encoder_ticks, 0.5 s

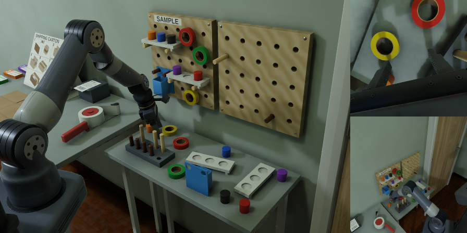R joints 19 62 71 -21 40 -107, 581 -230 44, 7 -26 -96, -97 -24 0, 79. Torso joints 501. Camera -618 -588 793, 85 20 -48, 19 -98 -8
2262,2758,2853,1811,2502,825,79,501

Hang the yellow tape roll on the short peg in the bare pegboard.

2237,2776,2845,1623,2425,891,79,501
